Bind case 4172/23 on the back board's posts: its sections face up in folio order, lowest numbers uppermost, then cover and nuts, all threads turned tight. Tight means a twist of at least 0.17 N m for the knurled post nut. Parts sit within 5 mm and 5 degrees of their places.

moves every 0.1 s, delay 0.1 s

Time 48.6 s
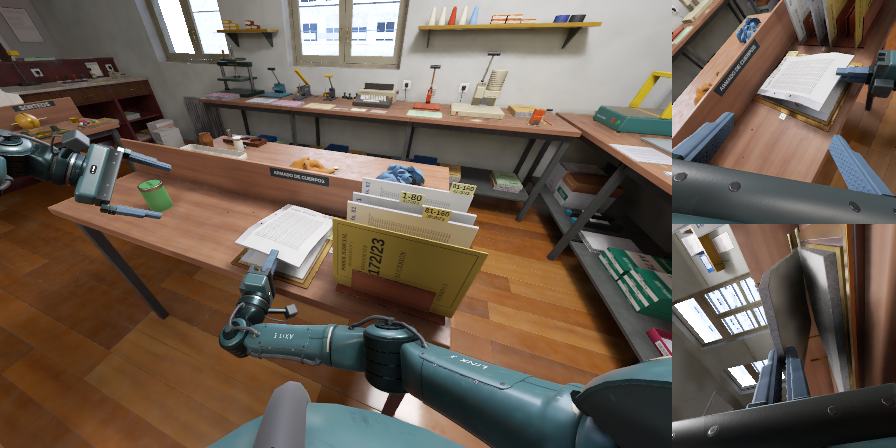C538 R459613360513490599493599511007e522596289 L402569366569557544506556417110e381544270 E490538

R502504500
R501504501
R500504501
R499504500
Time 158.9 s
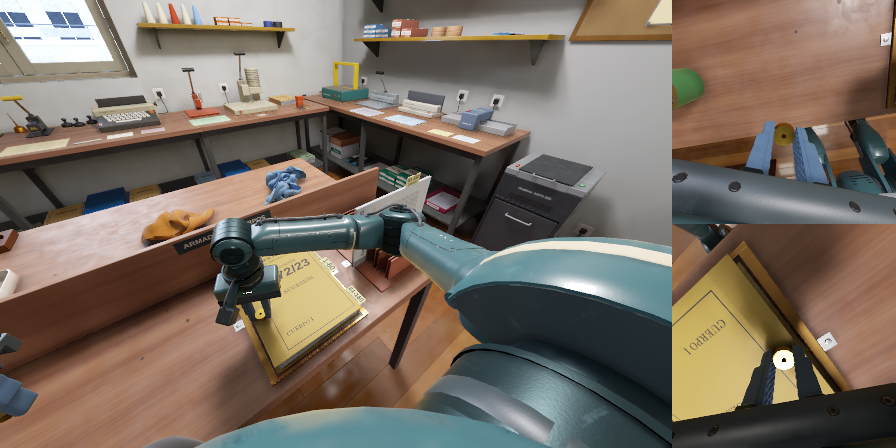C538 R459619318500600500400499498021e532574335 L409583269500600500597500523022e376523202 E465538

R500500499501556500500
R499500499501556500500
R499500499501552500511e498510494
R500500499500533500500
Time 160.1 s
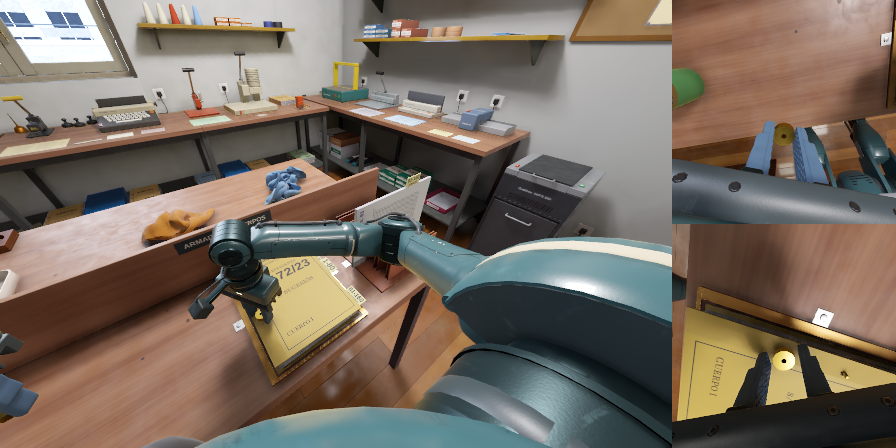C538 R459620318500600501401500517032e532576334 L409583269500600500597500523022e376523202 E465538

R500500500499444500500
R500500500499444500500
R500500500499444500500e500487505
R500499500500444500500
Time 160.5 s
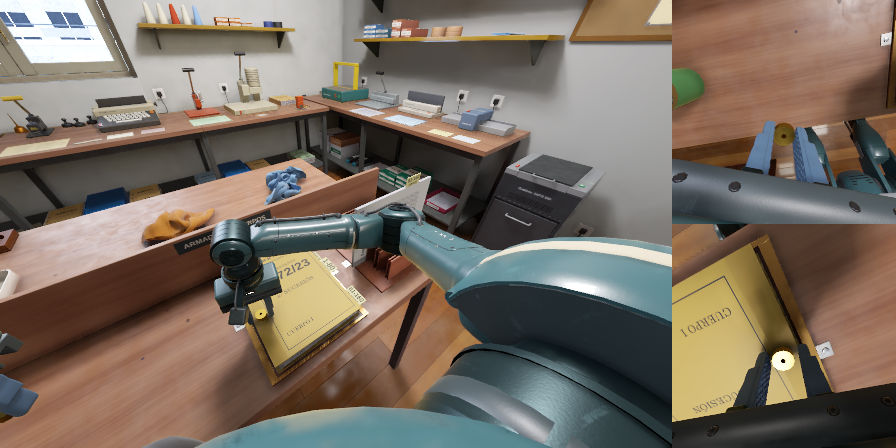C538 R459620318500600500420500441032e532571337 L409583269500600500597500523022e376523202 E465538

R500500500500444500500
R500500499499444500500
R500500500499445500500
R500500501500444500500
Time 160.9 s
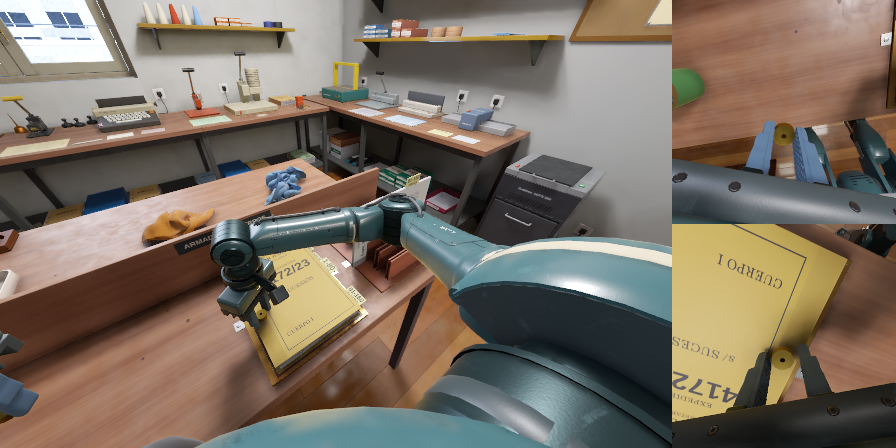C538 R459620318500600500488500401032e532568338 L409583269500600500597500523022e376523202 E465538

R500500500500444500500e499488504
R500499500500444500500
R500500500500444500500
R501500500500445499500
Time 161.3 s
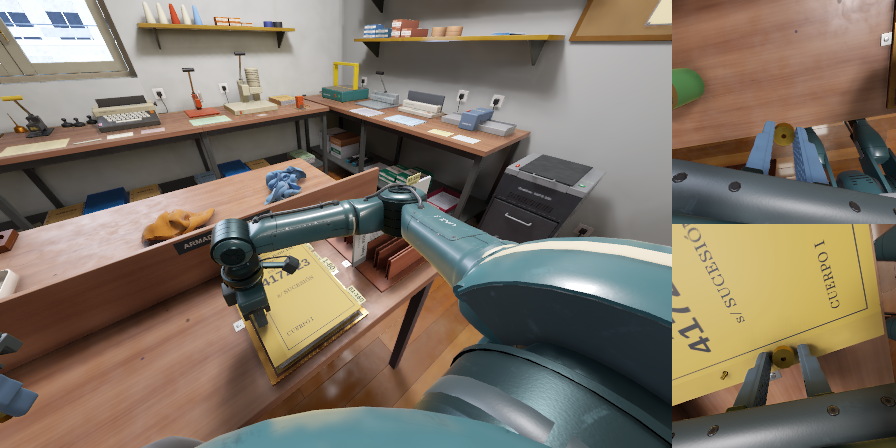C538 R459619318500600500563500422032e532563339 L409583269500600500597500523022e376523202 E465538

R500500500499444499500
R500500500499444500500
R500500500499444500500
R500499500500444500500e499490502
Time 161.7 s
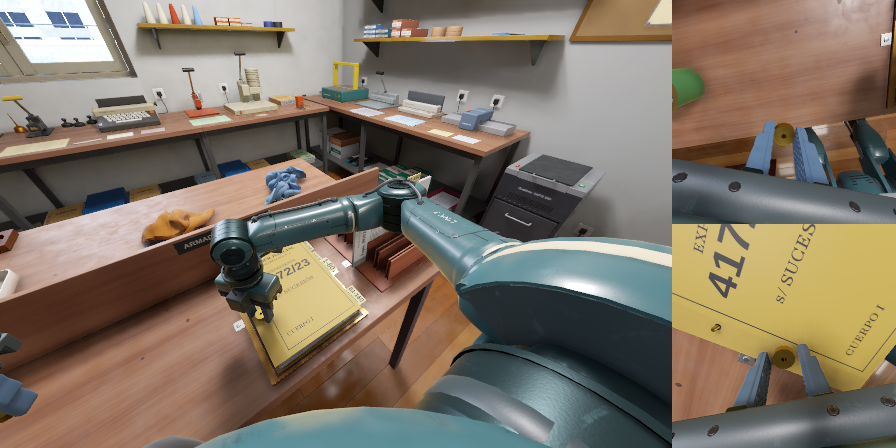C538 R459619318500600500600500492032e531561340 L409583269500600500597500523022e376523202 E465538

R500500500500444500500
R500500500499443500500
R500500500499444500500
R500500500499444500500
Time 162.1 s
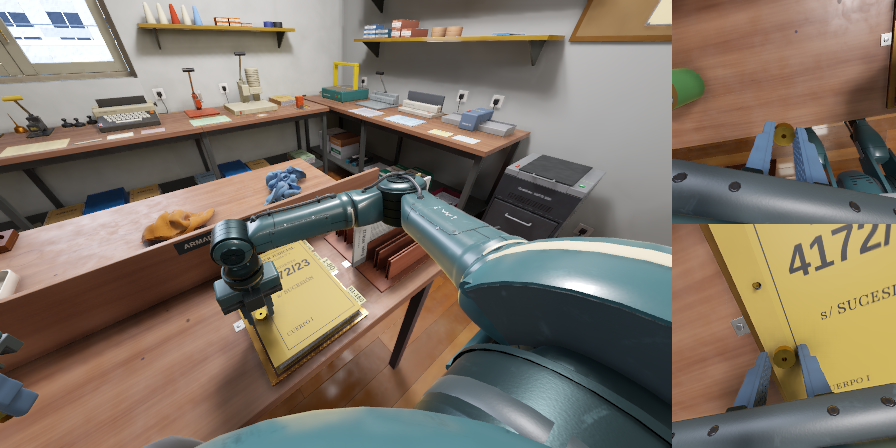C538 R459619318500600500574500567032e531558340 L409583269500600500597500523022e376523202 E465538

R500500500500445500500
R500500500500445500500e498492501
R500500500499448500500
R500500500499467500500
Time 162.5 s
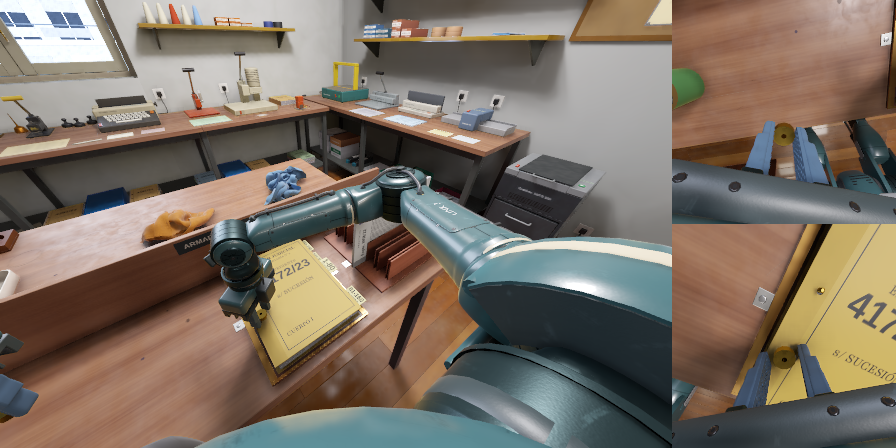C538 R459620318500600500506500600032e530555341 L409583269500600500597500523022e376523202 E465538

R500500500500487500500
hold
hold
R500500500500500500468
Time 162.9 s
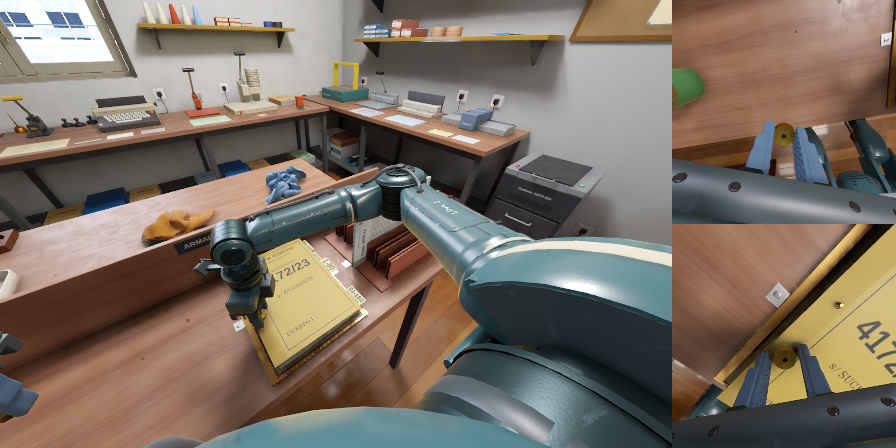C538 R459620318500600500494500600032e530555341 L409583269500600500597500523022e376523202 E465538

hold
hold
hold
hold
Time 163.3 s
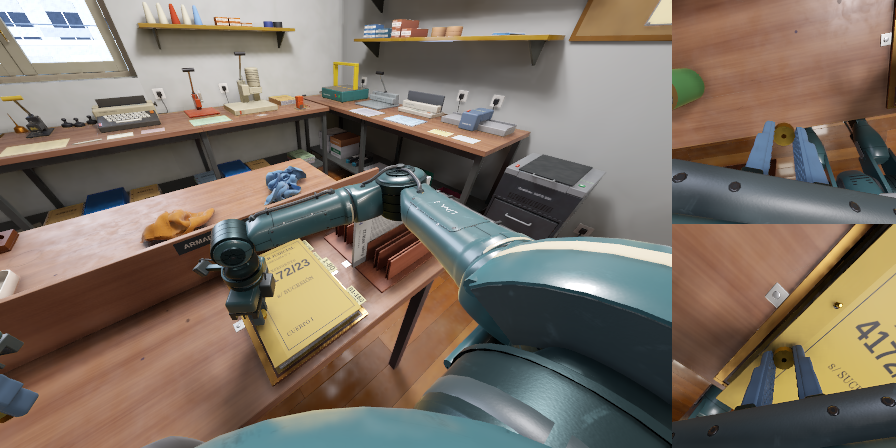C538 R459620318500600500494500600021e530555341 L409583269500600500597500523022e376523202 E465538

hold
R500500499500512500500
R500500499500533500500
R500500499500550501500
R500500499500556501500e502503500
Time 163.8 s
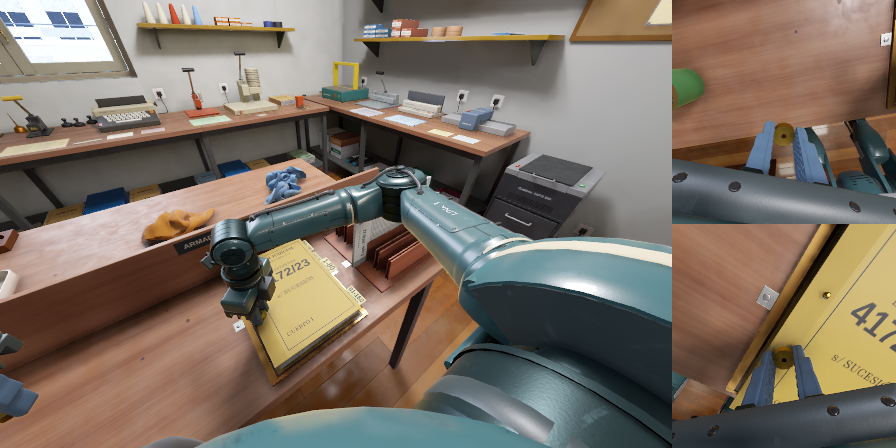C538 R459620318500600500534500594021e531557340 L409583269500600500597500523022e376523202 E465538

R500500499501556500500
R500500499501556500500
R500500499501556500500
R500500499501556500500
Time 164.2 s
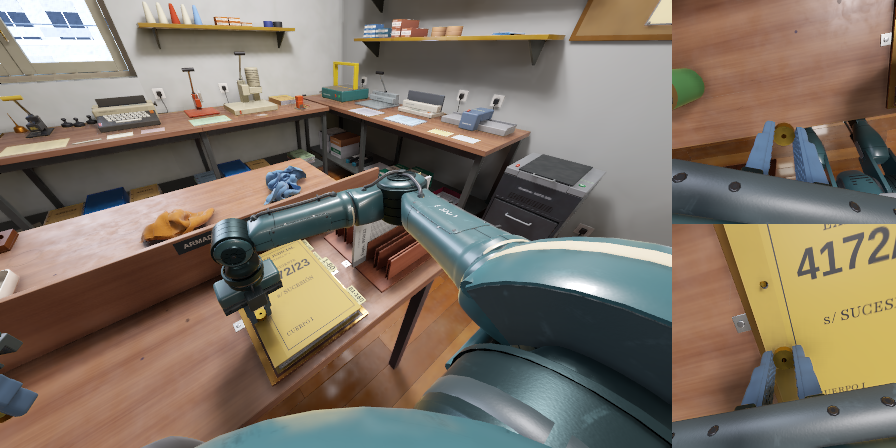C538 R459619318500600500591500541021e531558340 L409583269500600500597500523022e376523202 E465538

R500500499500556500500
R500500499500556500500
R500500499501557500500
R500500499501557500500e500504499
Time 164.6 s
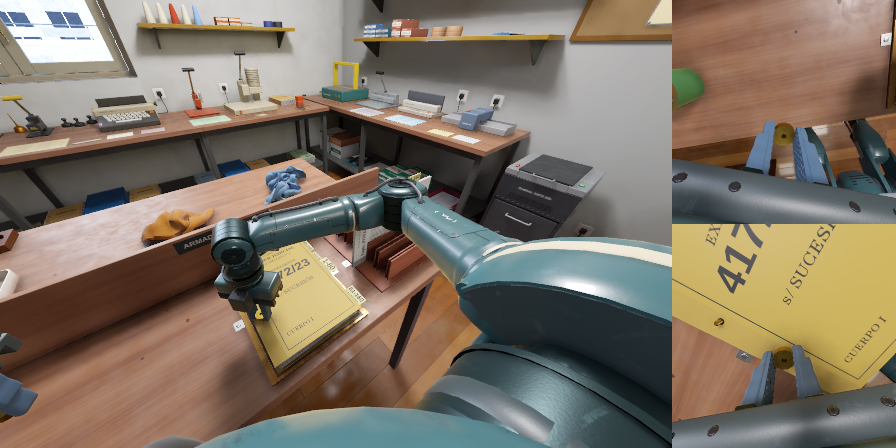C538 R459619318500600500593500462021e532562339 L409583269500600500597500523022e376523202 E465538

R500500499501556500500
R500500499500556500500
R500500499500557500500
R499500499501557500500
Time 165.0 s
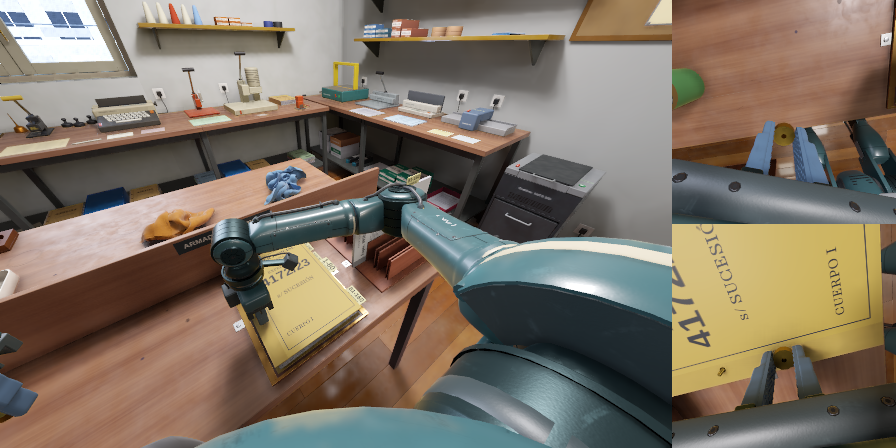C538 R459619318500600500537500407021e532565339 L409583269500600500597500523022e376523202 E465538

R499500499501557500500
R499500499501556500500
R500500499501556500500e501506498
R500500499501557500500
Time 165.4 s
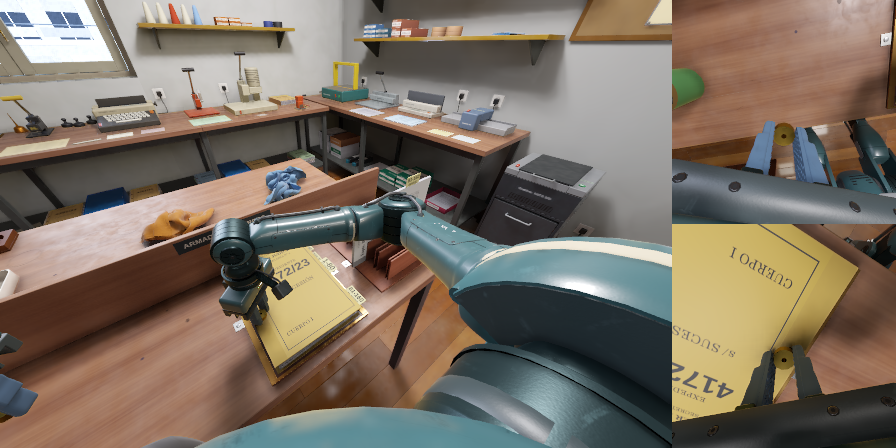C538 R459619318500600499458499409021e532569338 L409583269500600500597500523022e376523202 E465538

R499500499501556500500
R499500499501555500500
R499500499501556500500
R500500499501557500500
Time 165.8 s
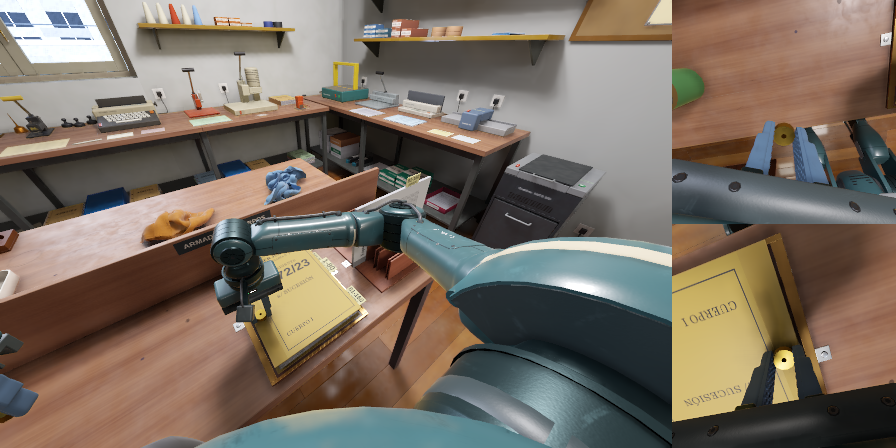C538 R459620318500600499405499468021e532573336 L409583269500600500597500523022e375523202 E465538

R500500499501556500500
R500500499501556499500e498509496
R500500499501556499500
R499500499501556500500
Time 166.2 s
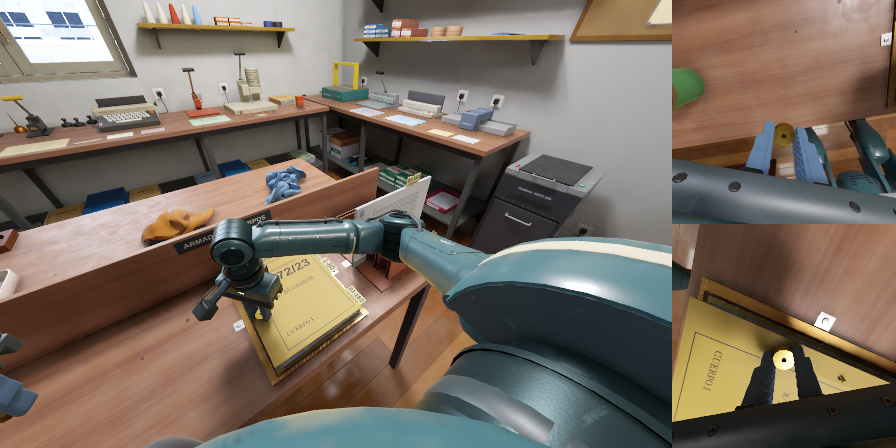C538 R459619318500600500411500546021e532577334 L409583269500600500597500523022e376523202 E465538

R500500499501543500511
R500500499500522500500
R500500500500507500500
hold
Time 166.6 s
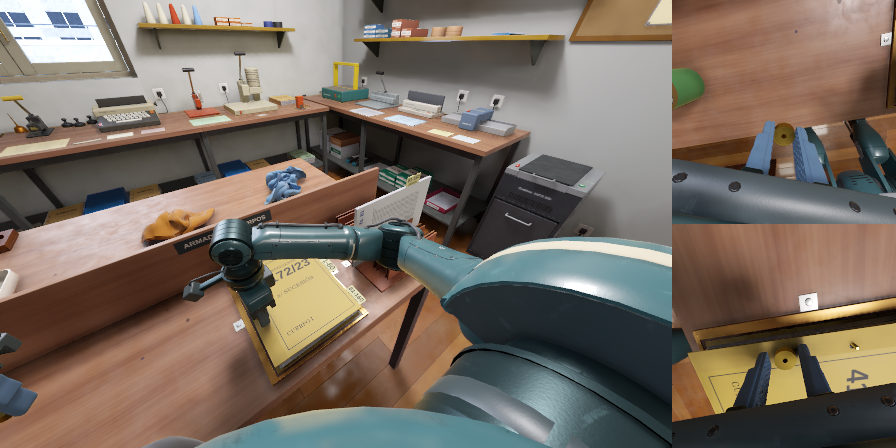C538 R459619318500600500436500577032e532580332 L409583269500600500597500523022e376523202 E465538

R500500501500488500500
R500500500500466500500
R500500500500450500500e501486507
R500500501500445500500
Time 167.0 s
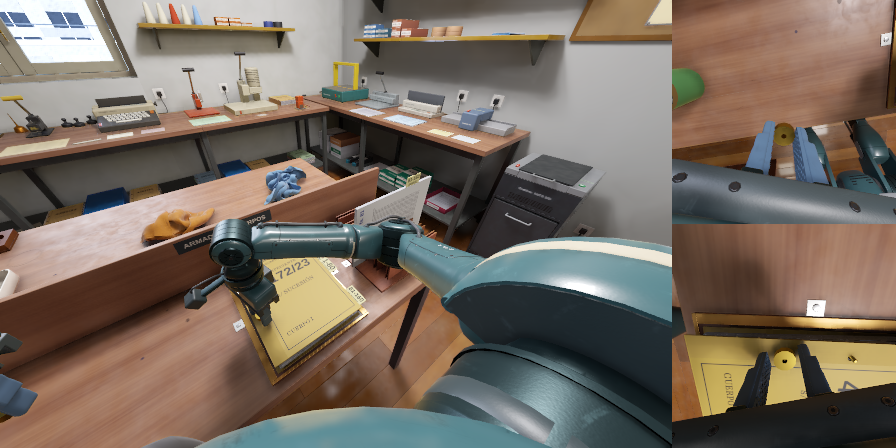C538 R459620318500600500407500536032e532578334 L409583269500600500597500523022e376523202 E465538

R500500501500444500500
R500500500499444500500
R500499500499444499500
R500500500500445499500
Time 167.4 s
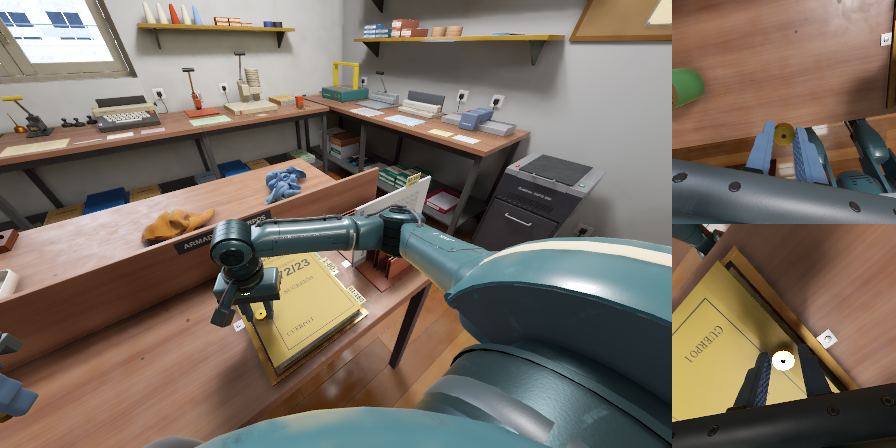C538 R459620318500600500406500467032e532573336 L409583269500600500597500523022e376523202 E465538

R500500500500444500500e500487505
R500500500499444500500
R500499501499444500500
R500500500499444500500
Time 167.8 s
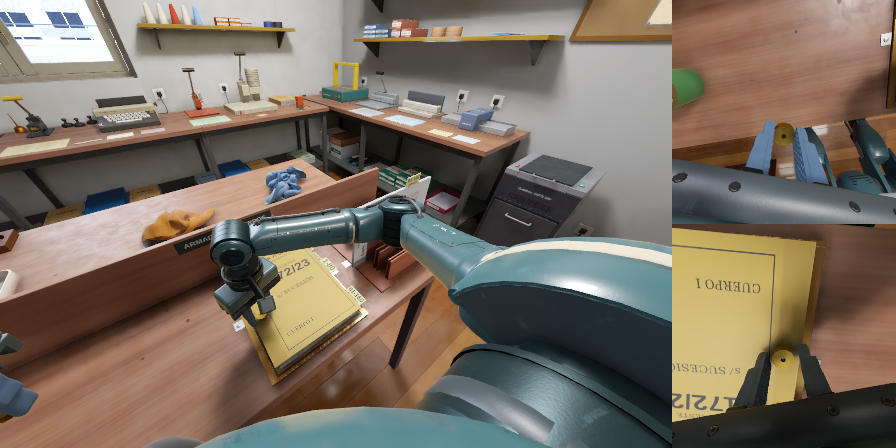C538 R459620318500600500459500409032e532568338 L409583269500600500597500523022e376523202 E465538

R500500500500444500500
R500500499500445500500
R500500500500444500500e499489503
R500500500499445500500
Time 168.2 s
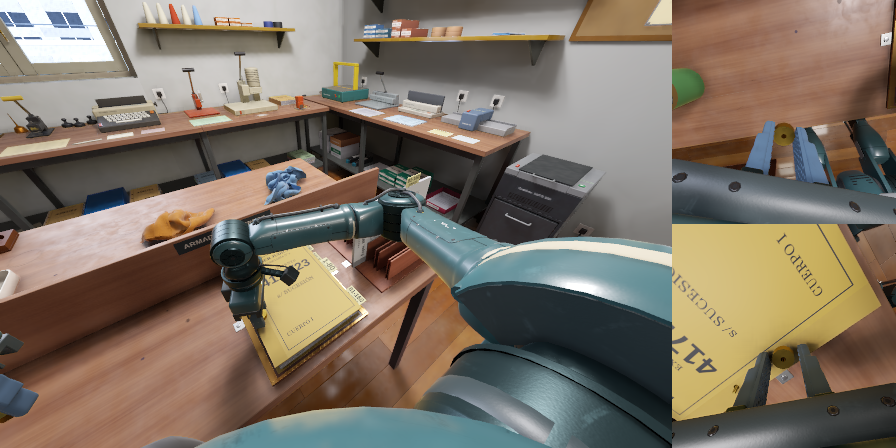C538 R459620318500600500537500407032e532565339 L409583269500600500597500523022e376523202 E465538

R500500500499444500500
R501500500499444500500
R500500500500444500500
R500500500500444500500
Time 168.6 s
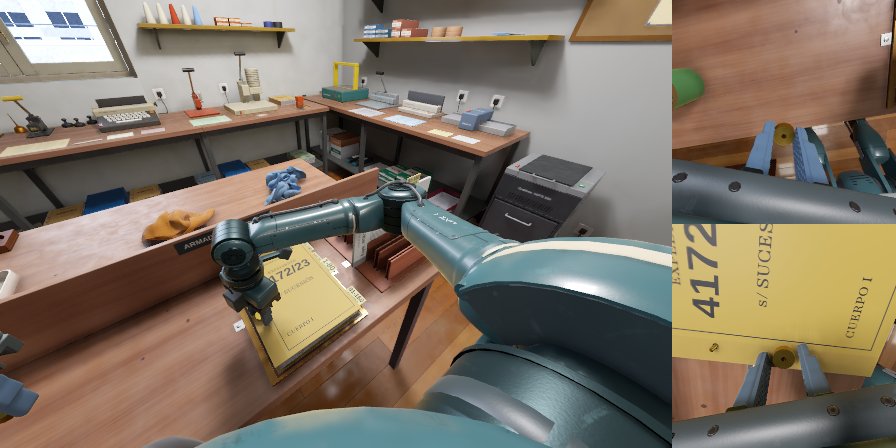C538 R459620318500600500593500463032e531562340 L409583269500600500597500523022e376523202 E465538

R500500500500444500500e498490502
R500499500500444500500
R500500500500444500500
R500500500499443500500
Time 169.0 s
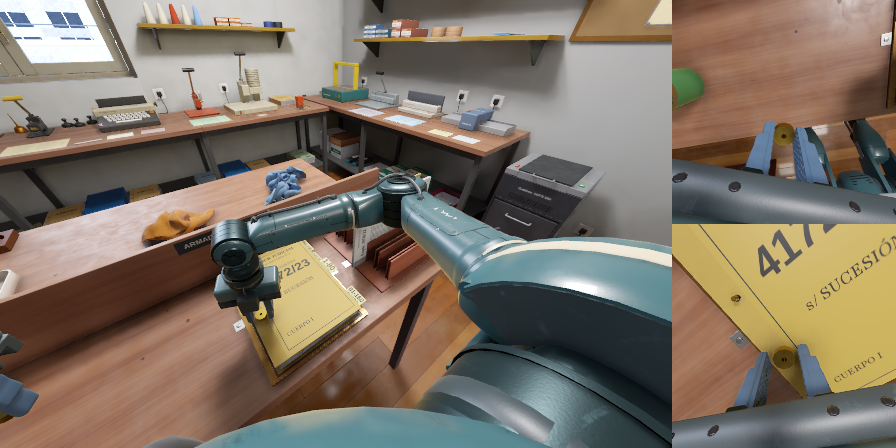C538 R459620318500600500591500542032e531559340 L409583269500600500597500523022e376523202 E465538

R500500500499444500500
R500500500500445500500
R500500500500444500500
R500500500500444500500e497491501
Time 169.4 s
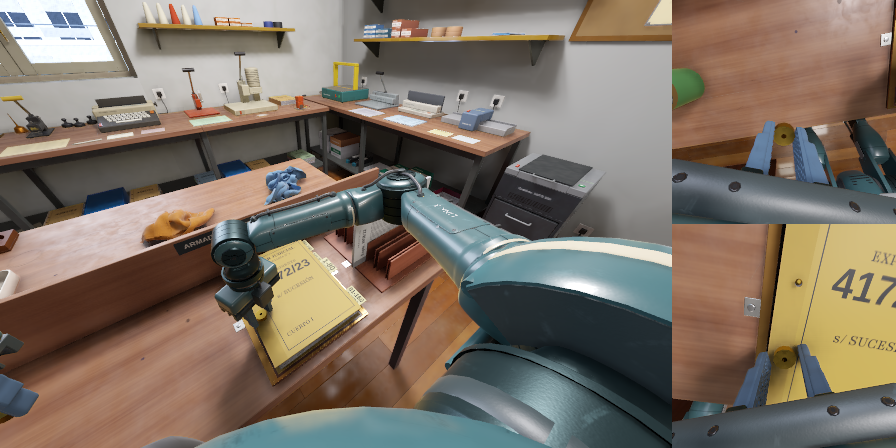C538 R459620318500600500532500595032e531557341 L409583269500600500597500523022e376523202 E465538

R500500500499457500500
R500500500499478500500
R500500501500494500500
hold
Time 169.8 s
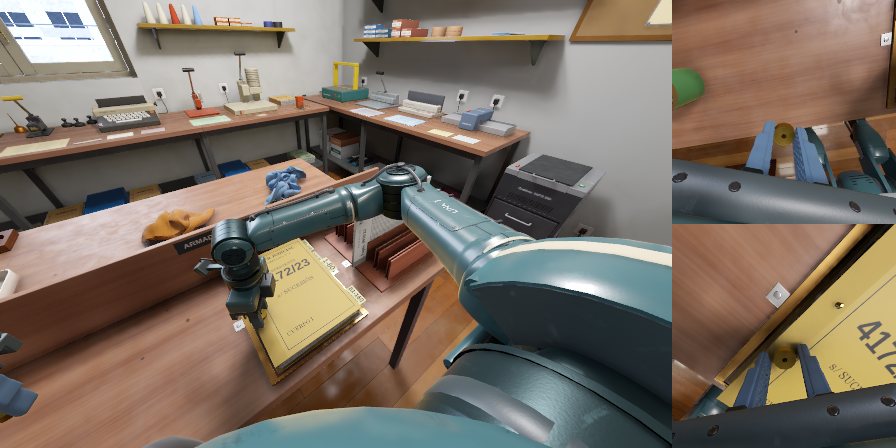C538 R459620318500600500493500600032e530555341 L409583269500600500597500523022e376523202 E465538

R500500500500500500500
hold
hold
R500500500500500500468
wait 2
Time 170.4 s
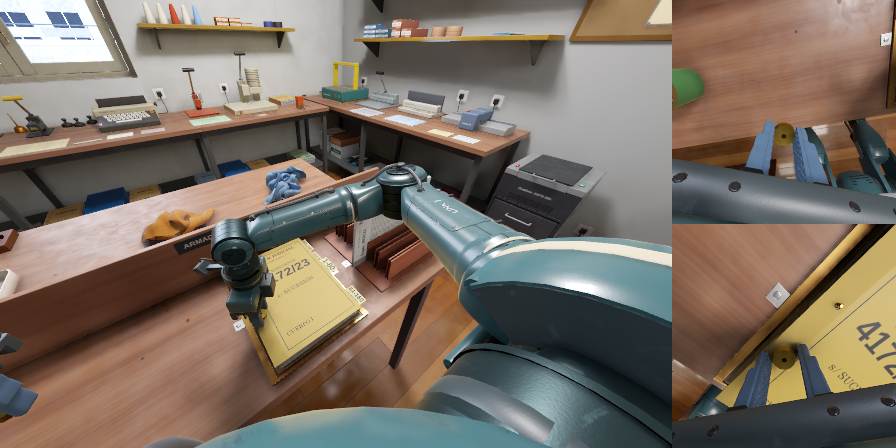C538 R459620318500600500493500600022e530555341 L409583269500600500597500523022e376523202 E465538

hold
hold
hold
R500500499500512500500
R500500499500534500500
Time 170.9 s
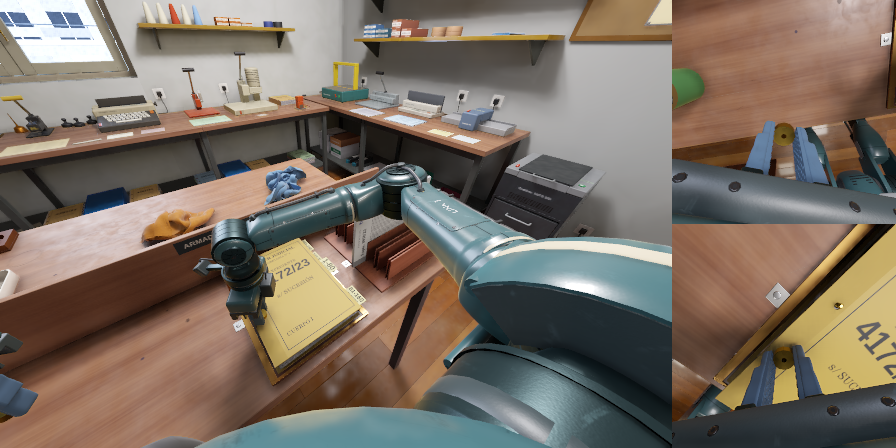C538 R459620318500600500495500600021e530555341 L409583269500600500597500523022e376523202 E465538

R500500499500550500500
R500500499501555500500
R500500499501556500500
R500500499501557500500e500505499
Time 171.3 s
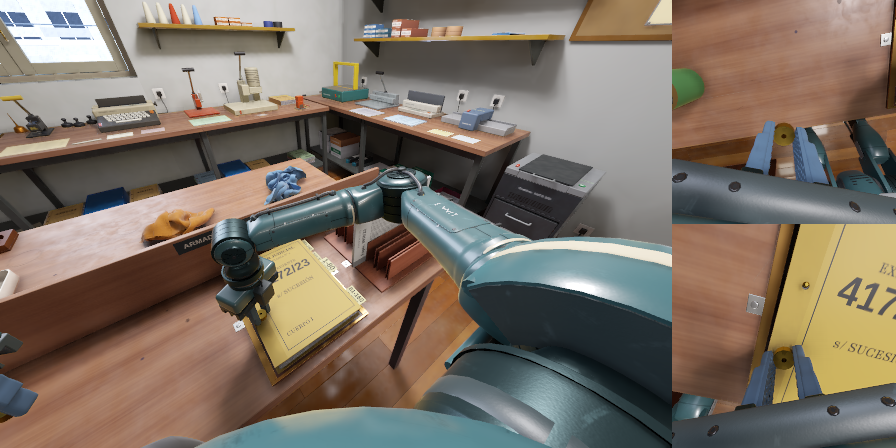C538 R459620318500600500559500580021e531558340 L409583269500600500597500523022e376523202 E465538

R500500499501557500500
R500500499501556500500
R500500499501557500500
R500500499500556500500e499504499
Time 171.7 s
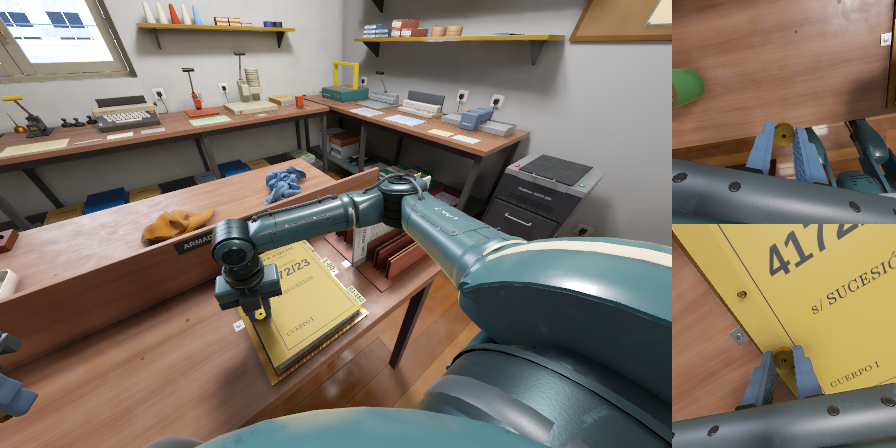C538 R459620318499600500599501512021e531560340 L409583269500600500597500523022e376523202 E465538

R500500499500557500500
R500500499500556500500
R500500499500556500500
R500500499501556500500
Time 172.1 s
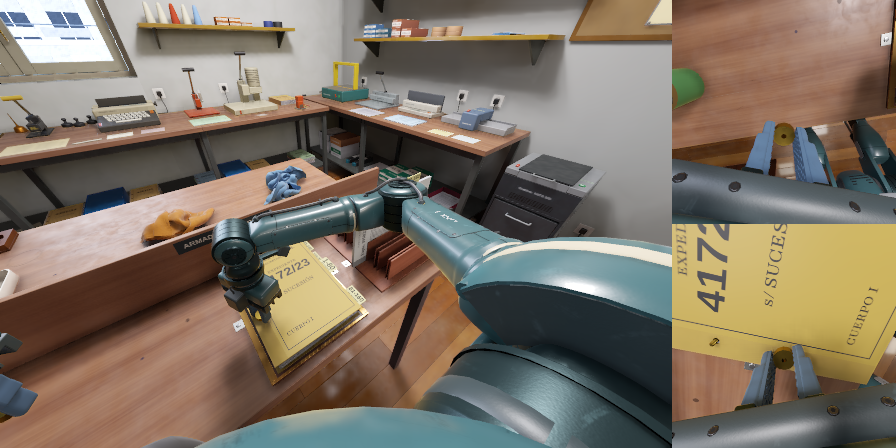C538 R459619318499600500577500437021e532563339 L409583269500600500597500523022e376523202 E465538

R499500499501556500500
R499500499500556500500
R499500499500556500500e500506498
R499500499501556500500
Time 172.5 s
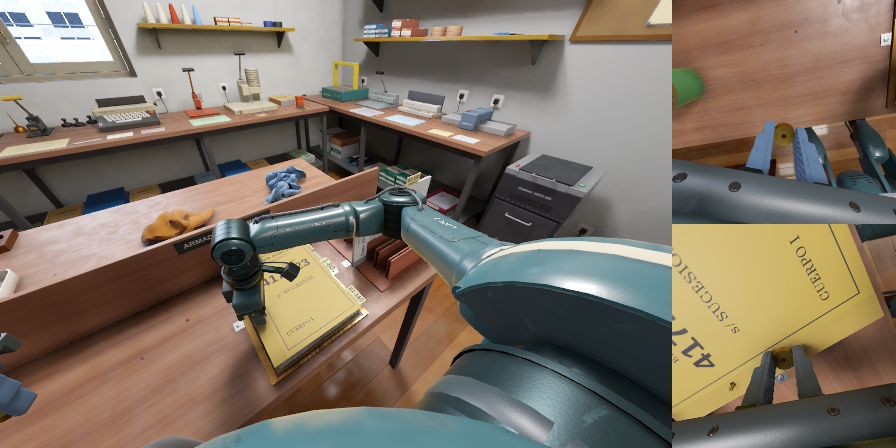C538 R459619318500600500507500400021e532566338 L409583269500600500597500523022e375523202 E465538

R499500499501556500500
R499500499501556500500
R499500499501556500500
R499500499501556500500
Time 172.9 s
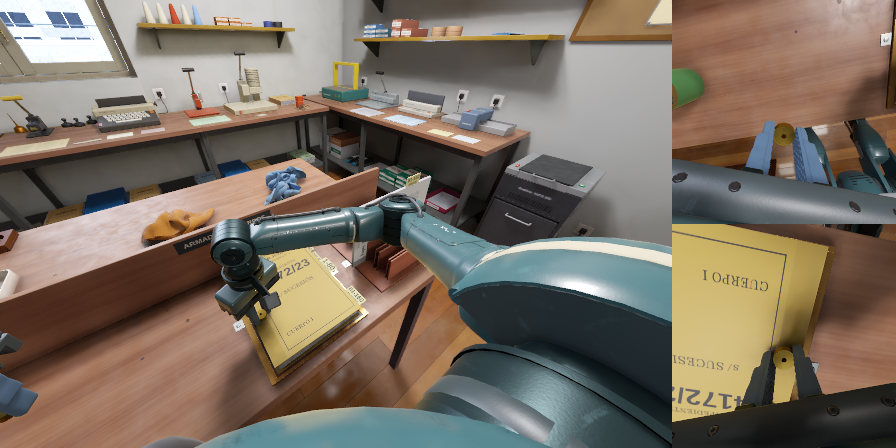C538 R459620318500600500433500426021e532571337 L409583269500600500597500523022e375523202 E465538

R499500500501556500500e499507497
R500500500501556500500
R500500500501556500500
R500500499501556500500
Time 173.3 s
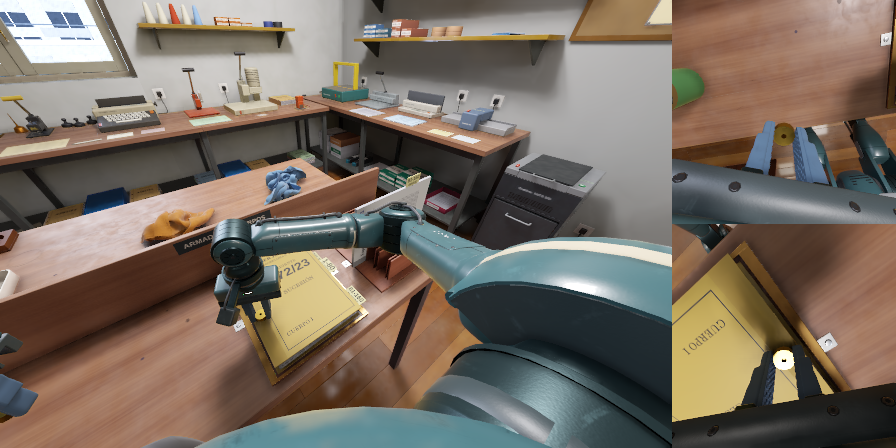C538 R459620318500600499400499497021e532575335 L409583269500600500597500523022e376523202 E465538

R500500499501556499500
R500500499501556499500
R500500499501544500511
R500500499501523500500
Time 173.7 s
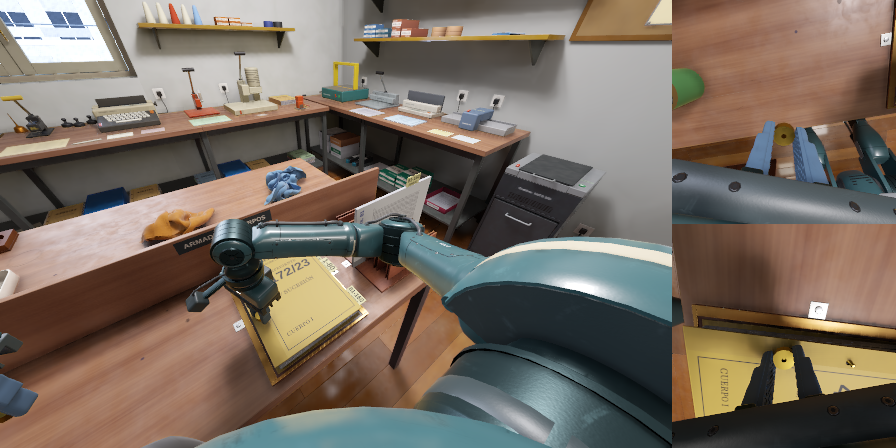C538 R459620318500600500428500569021e532580332 L409583269500600500597500523022e376523202 E465538

hold
hold
R500500501500487499500e500494503
R500500501499466499500
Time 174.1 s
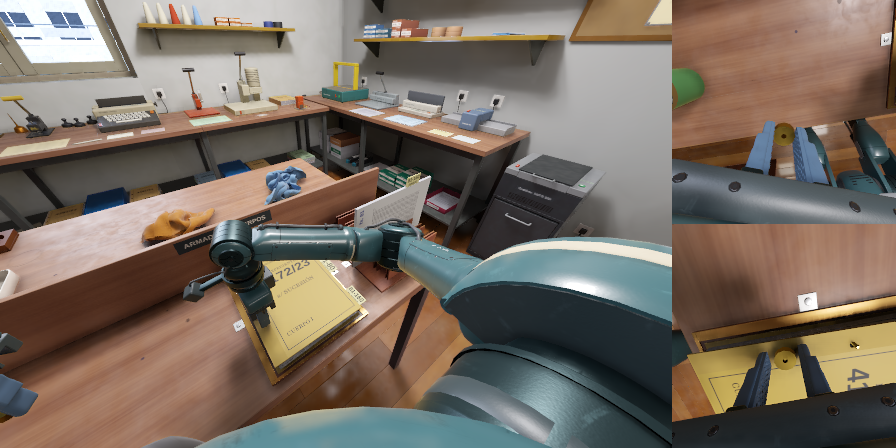C538 R459620318500600500435499576032e531580333 L409583269500600500597500523022e376523202 E465538

R500500501499451500500
R500500500499445500500
R500500499500444500500e501486507
R500500500500444500500
